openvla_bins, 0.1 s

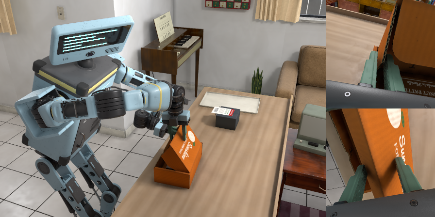R 64 122 1394, 11 89 44, 94 5 -33, 47. L 87 117 1520, 93 32 -20, -33 46 -82, 12. Base. Camera 935, -2 -88 -47

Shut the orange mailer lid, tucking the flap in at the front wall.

128 128 128 128 128 128 108 128 128 128 128 128 128 46 128 128 128
